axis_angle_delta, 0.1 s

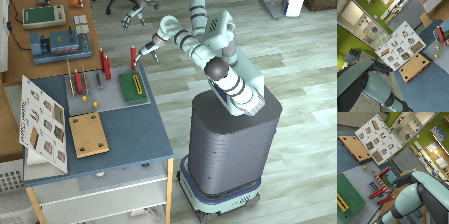R 394 -428 355, 0 0 -100, 100 0 0, 81, tips 13 -10 103, 18 89 104, 3 90 105. L 463 -74 404, 0 1 -100, -100 0 0, 81, tips 13 10 103, 18 -89 104, 3 -90 105. Base. Camera 938 1206 1525, -29 -63 -72, -92 39 3

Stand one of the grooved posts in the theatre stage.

right position: -0.4 -0.1 0.0; rotation: 0.10 -0.99 -0.04 0.1
left position: -0.4 -0.1 0.2; rotation: 0.29 -0.96 0.04 0.2
base: 0.7 0.6 -0.5
